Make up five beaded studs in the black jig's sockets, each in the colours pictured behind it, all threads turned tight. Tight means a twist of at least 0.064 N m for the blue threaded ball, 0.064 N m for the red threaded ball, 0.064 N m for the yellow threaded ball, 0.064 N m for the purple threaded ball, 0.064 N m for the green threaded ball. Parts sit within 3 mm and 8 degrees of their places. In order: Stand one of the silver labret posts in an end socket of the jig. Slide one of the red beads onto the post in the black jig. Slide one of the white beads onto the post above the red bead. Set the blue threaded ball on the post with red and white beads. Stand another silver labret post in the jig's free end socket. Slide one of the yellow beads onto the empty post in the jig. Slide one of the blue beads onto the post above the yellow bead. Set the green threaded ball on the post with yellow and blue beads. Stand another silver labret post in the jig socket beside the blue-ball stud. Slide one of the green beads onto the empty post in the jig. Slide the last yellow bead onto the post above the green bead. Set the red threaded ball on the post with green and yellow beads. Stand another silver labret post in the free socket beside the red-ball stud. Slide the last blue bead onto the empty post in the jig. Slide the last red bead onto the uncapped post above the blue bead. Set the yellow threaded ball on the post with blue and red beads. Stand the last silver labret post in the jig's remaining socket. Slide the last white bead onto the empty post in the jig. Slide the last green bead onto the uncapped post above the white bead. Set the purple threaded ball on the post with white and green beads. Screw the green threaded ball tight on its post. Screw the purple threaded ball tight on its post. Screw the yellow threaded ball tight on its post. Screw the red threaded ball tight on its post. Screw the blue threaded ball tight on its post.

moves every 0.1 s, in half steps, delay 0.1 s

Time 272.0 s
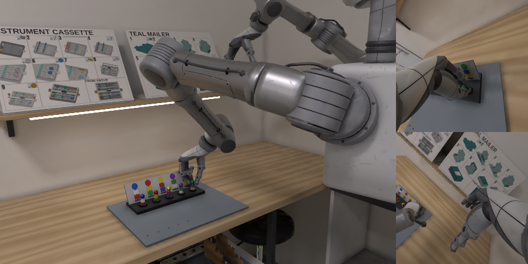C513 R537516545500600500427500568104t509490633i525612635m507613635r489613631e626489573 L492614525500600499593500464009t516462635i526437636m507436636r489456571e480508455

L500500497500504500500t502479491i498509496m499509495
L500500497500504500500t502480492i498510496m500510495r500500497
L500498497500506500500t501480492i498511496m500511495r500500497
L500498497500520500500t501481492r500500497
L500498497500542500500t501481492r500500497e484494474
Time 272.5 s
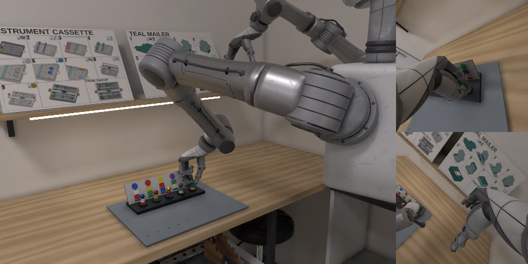C513 R537516546500600500427500568104t509490633i525612635m507613635r489613631e626489573 L492614525500600499592500460006t517459633i525437635m507437635r490456567e479508455

L499498496502556499500t501480492r500499497
L499498496502560499500t501480492r500499497
L499498496502558499500t501480492r500499497e476500458
L499498496502554499500t501480492
L500498497500548500500t501480493r499499498
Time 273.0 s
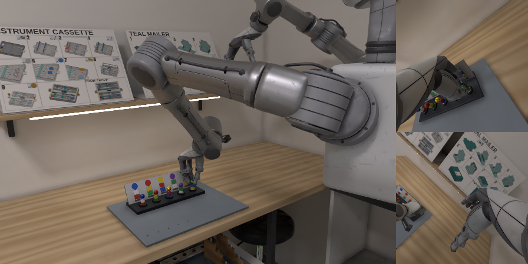C513 R537516545500600500427500568104t509490633i525612635m507613635r489613631e626489573 L492614525499600499564500423006t517459633i525437635m507437635r489455562e474507445

L500498497500542500500t501480493
L500498497502530499500t501480493r500498499
Lt500480492
Lt500481492
Lt500481492
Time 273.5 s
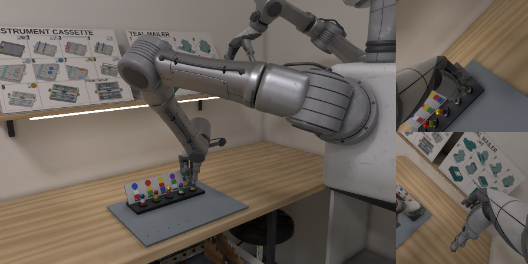C513 R537516545500600500427500568104t509490633i525612635m507613635r489613631e626489573 L492614525499600500538500407005t517459634i525436635m507438634r489453560e471508439

Lt500482493m499509497
Lt500491497i499506498m500504498
Lt500499500i500499500m501500500
Lt500501500m501499500
Li500499500m500499500
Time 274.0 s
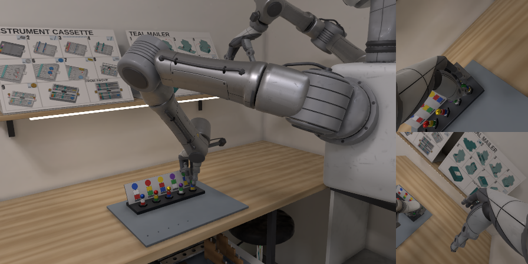C513 R537516545500600500427500568104t509490633i525612635m507613635r489613631e626489573 L492614525499600500538500408008t517460634i526435636m507437635r489453560e470508439

Lt500500499i500499500m500499500
Lt500501500i500499500m500498500
Lt499504500i500496500m500494500
L502498499i499496500m500494500
Li500497500
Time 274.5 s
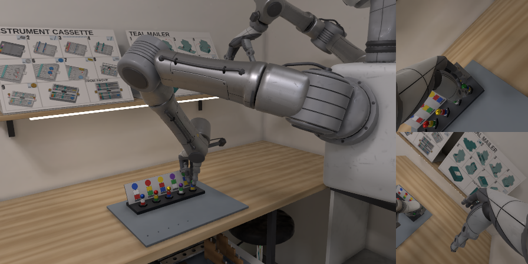C513 R537516545500600500427500568104t509490633i525612635m507613635r489613631e626489573 L492614525499600500538500407014t516463634i526432636m507433635r489453560e470508439

Lt500503500i500501500m500499500r500502505
Lm500501500
Lr500501506
Lr500501506
Lr500501505
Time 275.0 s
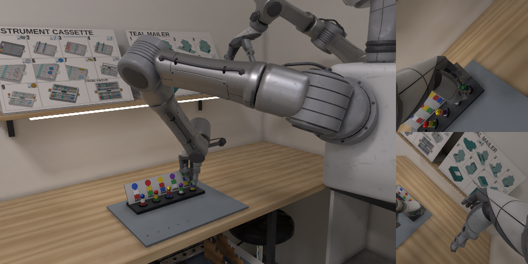C513 R537516545500600500427500568104t509490633i525612635m507613635r489613631e626489573 L492614525499600500538500407019t516467634i526432636m507432635r489455567e470508439

L500490497500488500500r500502504
L500480497500468500500r500501502e516480523
L500476497500448500500
L500478497498432501500
L498480497498424501500e533484555
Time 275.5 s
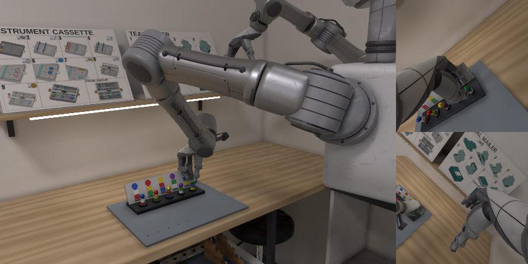C513 R537516545500600500427500568104t509490633i525612635m507613635r489613631e626489573 L491611524500600500562500421019t516467634i526432636m507432635r489457571e473504442

L497480495500424503500e536486555
L493484493500424503500e534494552
L490486490498422501500e534498549
L488488489498422501500e532500546
L486492488500422503500e529508541
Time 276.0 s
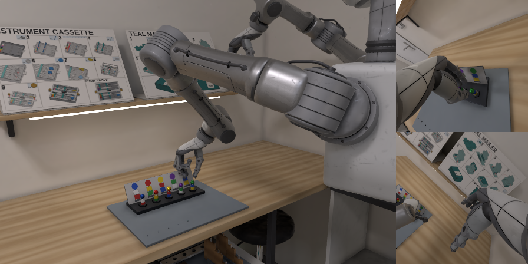C513 R537516545500600500427500568104t509490633i525612635m507613635r489613631e626489573 L489606523500600500599500487019t516467634i526432636m507432635r489457571e482501456

L484494487500422503500e525516539
L485496489498424501500e521520534
L486498488498424501500e519524531
L485500486500422500500e517526527
L484500487500424500500
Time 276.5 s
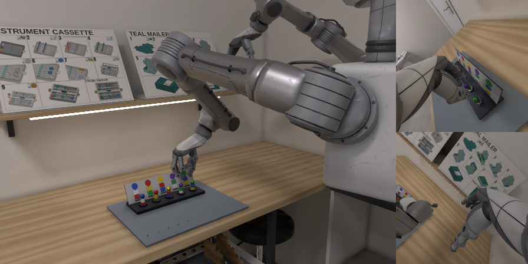C513 R537516546500600500427500568104t509490633i525612635m507613635r489613631e626489573 L485606520500600500588500548019t516467634i526432636m507432635r489457571e486504462

L486502488498432501500e539496538
L489504488498436501500e582460565
L490502492498438501500e601458571
L492502496501448502500e582484557
L496502498501470502500e543506533
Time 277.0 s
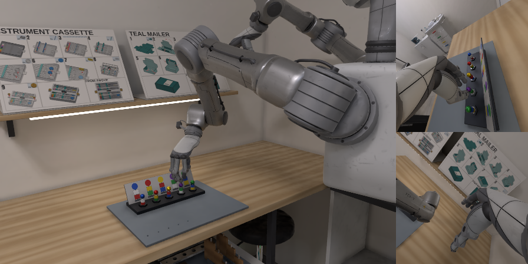C513 R537516546500600500427500568104t509490633i525612635m507613635r489613631e626489573 L482607518500600499544501590019t516467634i526432636m507432635r489457571e501500474

hold
L497498495
hold
hold
hold
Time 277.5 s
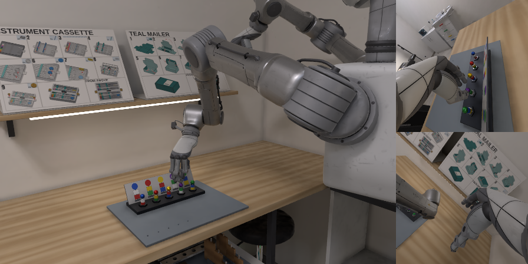C513 R536516545500600500427500568104t509490633i525612635m507613635r489613631e626489573 L481608518499600500536501593019t516467634i526432636m507432635r489457571e506499477

hold
L502500496
hold
hold
hold
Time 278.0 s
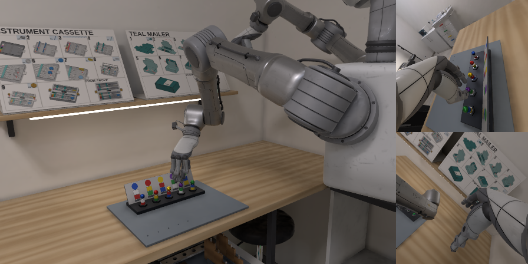C513 R537516545500600500427500568104t509490633i525612635m507613635r489613631e626489573 L482608518499600500537501593019t516467634i526432636m507432635r489457571e506499478

L500506497
L499516498
L498522497
L499518496502500499500
L500510497
L500504497
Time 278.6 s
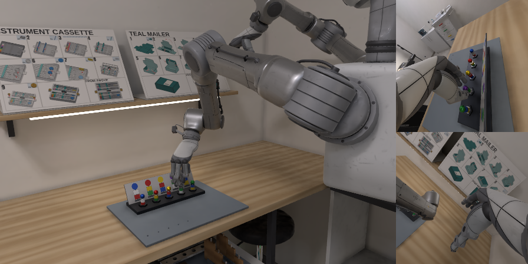C513 R537516546500600500427500568104t509490633i525612635m507613635r489613631e626489573 L481612518500600500537500593019t516467634i526432636m507432635r489457571e506502478

hold
hold
hold
L499500496
hold
L498500494
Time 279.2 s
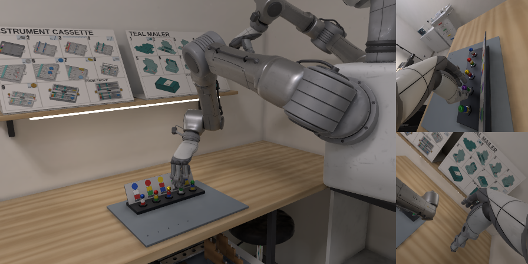C513 R537516546500600500427500568104t509490633i525612635m507613635r489613631e626489573 L481613518500600500537500593019t516467634i526432636m507432635r489457571e505503478

L498500494
hold
hold
L502498499500502500500i500502500
L503496500499504498500t501497501i500505500m500503501
L503496500499504498500t501496501i500506500m500504501
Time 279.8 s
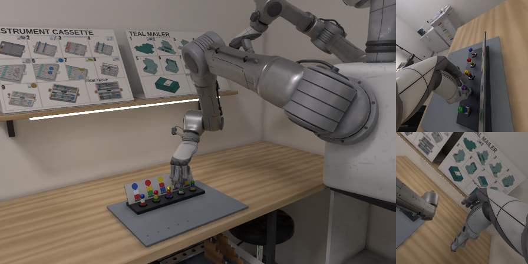C513 R537516546500600500427500568104t509490633i525612635m507613635r489613631e626489573 L481613518500600500538500593017t516466634i526434636m507432635r489457571e505503478

L500498497500504500500t501496500i500506500m500504500
L500500497501504502500t501497500i500501500e493512500
L500498497501506502500t501494498i499503499m500503499e488508494
L500500497500506500500t501492498i499504499m500503499r500500497
L500500497500512500500t501494498
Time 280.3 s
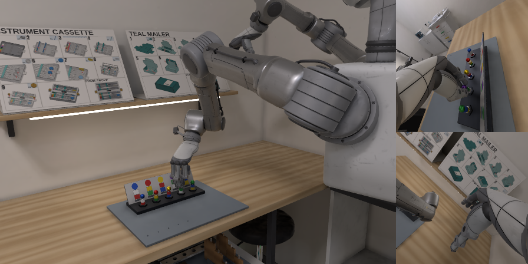C513 R537516545500600500427500568104t509490633i525612635m507613635r489613631e626489573 L481613518500600499542501591008t517462634i525438636m507436635r489457570e504503477

L500498497500548500500t500494498i499504498r500500497
L499498496500588500500t500494498m500503499r500500497
L501498494500608500500t500493498i499504498r500500497e489452474
L501500494502612499500t500492498r500500497e442476445
L502500496500614497500t500491497i500505498m500503498r500499497e395510413
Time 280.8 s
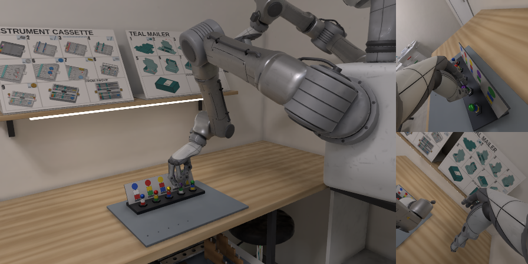C513 R537516546500600500427500568104t509490633i525612635m507613635r489613631e626489573 L481613518499600499592501538008t517462634i525438635m507437635r489457565e500495471

L501500494502614496500t500491497r500499497e371542385
L501500494503614498500t500491497m500504498r500499497e371564368
L499498496503612498500t500491498i499505499e396558373
L501498494503612498500t500492498r500499498e421546380
L501498494503614498500t500492498
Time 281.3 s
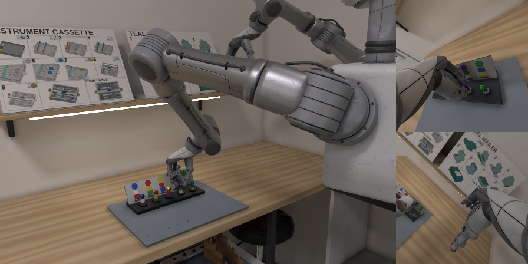C513 R536516545500600500427500568104t509490633i525612635m507613635r489613631e626489573 L482613518500600498586499448007t517461634i526439635m507437635r489455562e476504447

L499498496503614498500t500492497r500498499
L498500497503614498500t500491497
L496500498503612498500t500491497
L496498498502612496500t500491498
L498498497500614497500t500491498e507500524
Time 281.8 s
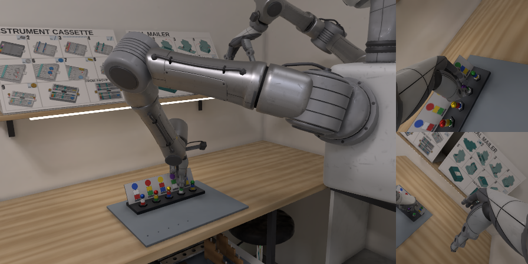C513 R536516545500600500427500568104t509490633i525612635m507613635r489613631e626489573 L482613517500600499489499401006t517461634i526439635m507437635r489453560e467506427

L498498497500614497500t500491497
L498500497499614498500t500491497
L497498500500606497500t500491497m500505498e511556554
L497498500499566498500t500491497
L497500495499524498500t500492497
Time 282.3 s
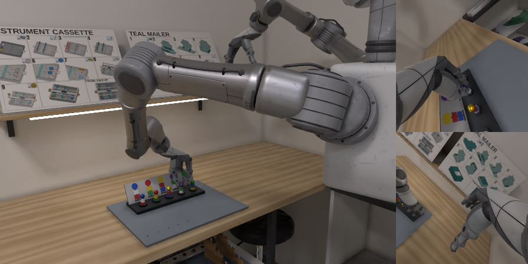C513 R537516546500600500427500568104t509490633i525612635m507613635r489613631e626489573 L481613517500600500416500446006t517461634i526440635m507437635r489453560e469511436

Lt500491497
Lt500492498
Lt499493498m499504499
Lt499495498i499503499m499503499
L501498502t499494498r500501501
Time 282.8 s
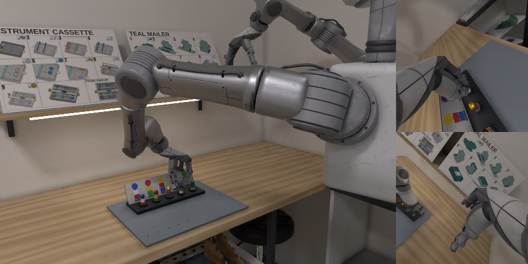C513 R537516545500600500427500568104t509490633i525612635m507613635r489613631e626489573 L481613517501600500414500449006t517461634i526440635m507437635r489453560e469514438

L502498503t499494498m500503499
Lt499494498
Lt499494498
Lt499494498
Lt499493498
L500500497500498500500t500497499i500501499m500502499
L500500497500494500500t500500501i500501500m500501500
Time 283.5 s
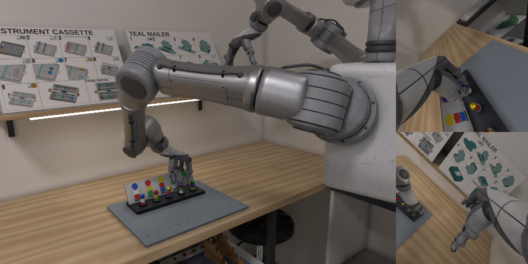C513 R537516545500600500427500568104t509490633i525612635m507613635r489613631e626489573 L481613518501600500414500449006t517461634i526440635m506438635r489454561e469514438

L502498499498486501500t500501500i500499500m500499500
L502498499498474501500
L503500498501450502500t500501499i500498500m500498500
L503498498501418502500i500498500m500498500
L503496498501398502500t499504500i500495500m500495500
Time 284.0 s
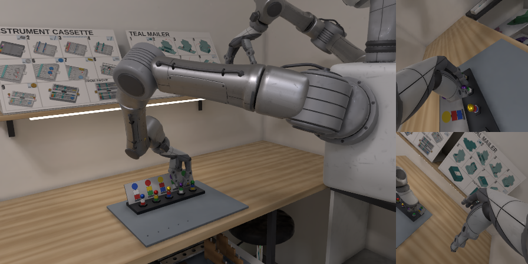C513 R537516546500600500427500568104t509490633i525612635m507613635r489613631e626489573 L481613518500600499427499432010t516463634i526439635m506436635r489454561e468511434

L503496498501392502500i500496500m500496500
L503498498501390502500i500495500m500498500r500501504
L503496500501390502500r500501506
L503498500501390502500r500502507e505506521
L502498499500390503500r500501506
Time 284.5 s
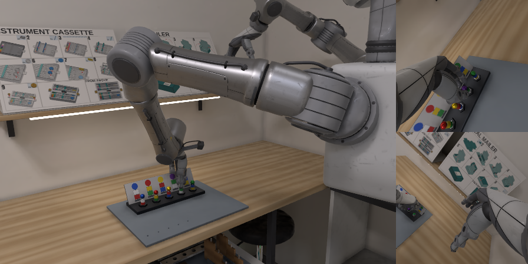C513 R537516545500600500427500568104t509490633i525612635m507613635r489613631e626489573 L482613518501600499515499401018t516467634i526433635m506432635r489455565e468503430

L501502494500390503500
L503500498500390503500m500499500e533512582
L504500499498390504500r500500501
L504496502498390504500e548512593
L503498500497390502500
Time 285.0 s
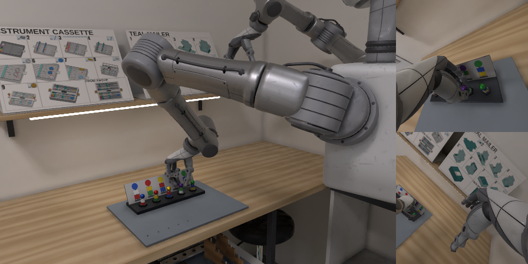C513 R537516545500600500427500568104t509490633i525612635m507613635r489613631e626489573 L481613518501600500592499460019t516467634i526432635m506431635r489456571e473507444

L503498500497390502500e547524577
L503498498498390501500
L502498499498390501500
L503500498498402501500e541522552
L506502498497428500500e583460576
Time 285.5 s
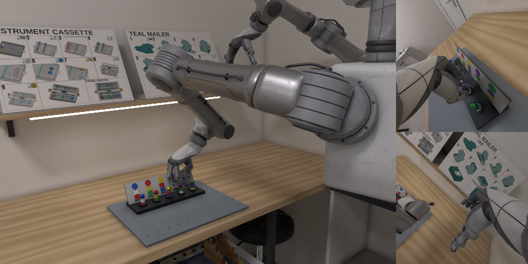C513 R537516546500600500427500568104t509490633i525612635m507613635r489613631e626489573 L481613518501600500577500564019t516467634i526432635m506431635r489456571e485514464

L503496500498446501500e602438583
L500490503500452503500e593462569
L500492500500454500500e569490549
L500496500500470500500e541506530
L497498500500488500500
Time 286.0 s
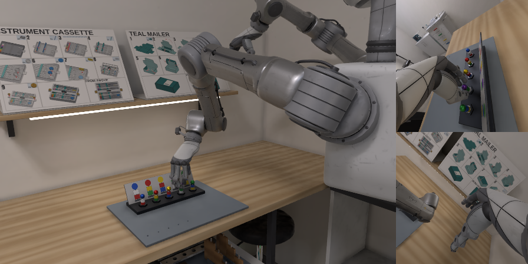C513 R537516546500600500427500568104t509490633i525612635m507613635r489613631e626489573 L482613518500600499541501591019t516467634i526432635m506431635r489456571e504504477

hold
hold
hold
hold
L502498496
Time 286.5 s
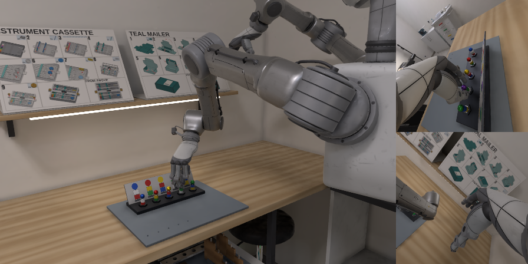C513 R537516545500600500427500568104t509490633i525612635m507613635r489613631e626489573 L481613518500600499536501593019t516467634i526432635m506431635r489456571e505504478

L501496494
hold
hold
hold
L500500497501502502500t500498500i500502500m500502500
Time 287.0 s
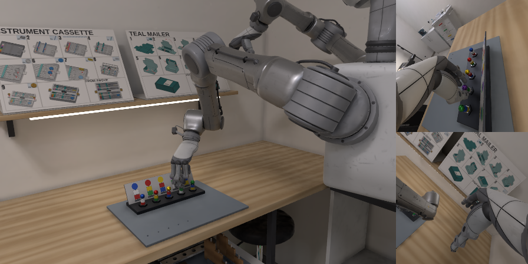C513 R537516545500600500427500568104t509490633i525612635m507613635r489613631e626489573 L482613518500600499537501593019t516467634i526432635m506431635r489456571e505504478

L499502496503504500500t501496500i500504500m500504500
L499500496502504499500
L499498496500504500500t501496500i500504500m500504500
L500500497500506500500t501497500i500504500m500504500
Lt500497500m500504500
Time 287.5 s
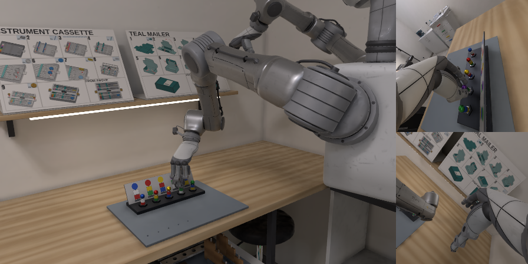C513 R537516545500600500427500568104t509490633i525612635m507613635r489613631e626489573 L481613518500600500540500592010t516463634i526436635m506436635r489456571e505503478

L500498497500504500500t500498499i499501499m500500499e493512500
L500498497500512500500t500493498i499502499m500501499r500500498e492506496
L499500496501550502500t501491497m500502498r500500497
L499498496501588502500t500492498i499503499r500500497
L501498494500608500500t500493498i499504499m500504499r500500497e487454475
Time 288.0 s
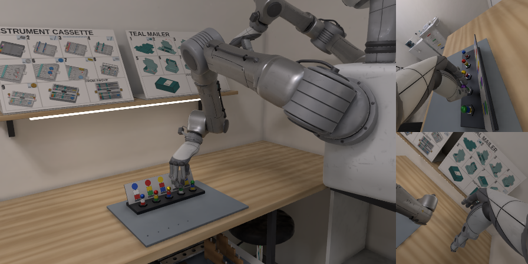C513 R537516546500600500427500568104t509490633i525612635m507613635r489613631e626489573 L481613518500600500562500578007t517460633i526437635m506437634r489456569e505501477

L501500494499612498500t500494498r500500497e439480445
L504500495500614497500t500494498i499505499r500500497e392514412
L502502496503614498500t500493498r500500497e373540389
L501500494503614498500t500493498r500499497e372562370
L501498494504614499500t500493498r500499497e395556371
